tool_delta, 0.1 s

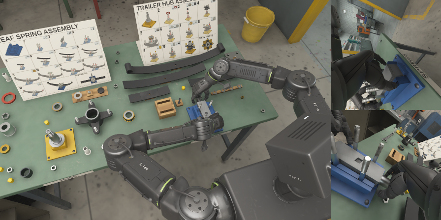R 189 945 576, 8 99 -15, -96 4 -27, 27, tips 13 12 104, 13 67 105, 6 36 62, -8 34 55, -18 33 49. L 227 924 444, -11 88 47, -96 3 -28, 37, tips 13 -5 105, 13 -74 105, 5 -37 62, -8 -33 55, -18 -33 50. Base. Camera 988, 3 88 48, 100 -3 0

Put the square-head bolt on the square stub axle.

R500500500500500500499t500500500i500500500m500500500r500500500l500500501 L498500497500500500501t500500500i500499500m500500500r500500500l500500500 B500500500
